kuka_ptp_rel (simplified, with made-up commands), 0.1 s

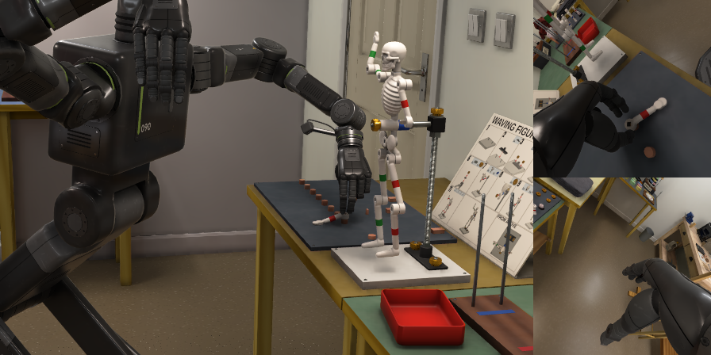R joints 156 67 -113 101 -102 115 -103, 406 -457 429, 0 0 -100, 50 -86 0, 96, tips 15 -12 123, 21 106 124, 4 106 125, -13 107 122, -28 104 102. L joints 98 86 -113 108 115 -44 -57, 387 360 44, 0 1 -100, -48 88 1, 29, tips 15 -25 125, 23 -69 125, 7 -68 125, -10 -40 66, -22 -39 59. Torso joints 227. Base. Camera 1025 -1501 617, -40 88 -25, 91 42 3

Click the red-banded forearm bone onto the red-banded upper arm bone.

L: PTP_REL {A1 -0.66, A2 -0.36, A3 -0.24, A4 -0.36, A5 0.26, A6 0.79, A7 -0.59}
L: GRIP(21.4)
L: SET_thumb({thumb_x 0.5, thumb_y -3.7, thumb_z -1.0})
L: SET_index({index_x 0.0, index_y 1.0, index_z -0.8})
L: SET_middle({middle_x 0.0, middle_y 1.6, middle_z -0.5})
L: SET_ring({ring_x 0.0, ring_y -0.1, ring_z -1.7})
L: SET_little({little_x 0.4, little_y 0.0, little_z -1.0})
